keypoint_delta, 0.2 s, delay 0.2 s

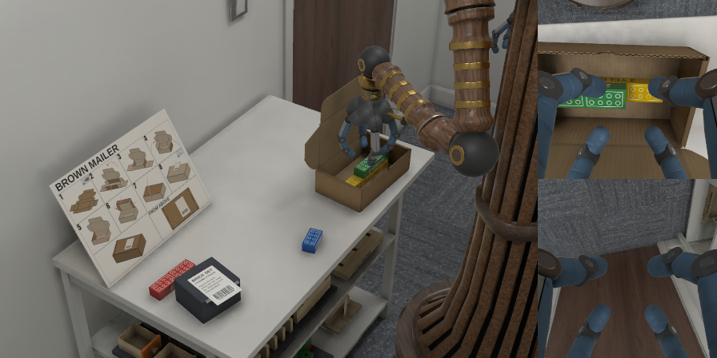R 773 1281 2378, -32 94 15, -95 -31 -4, 66, tips 0 -43 179, 43 0 179, 0 43 179, -42 0 179. L 262 1312 1866, 0 100 0, 13 0 -99, 68, tips 0 44 179, 44 0 179, 0 -43 179, -43 0 179. Base. Camera 1445, -1 60 80, 100 1 0

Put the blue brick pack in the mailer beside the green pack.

R500500500504501501495499500t500500500i500500500m500499500r500500500 L450478424507499495496500502t500500500i500500500m500500501r500500500 B500500500
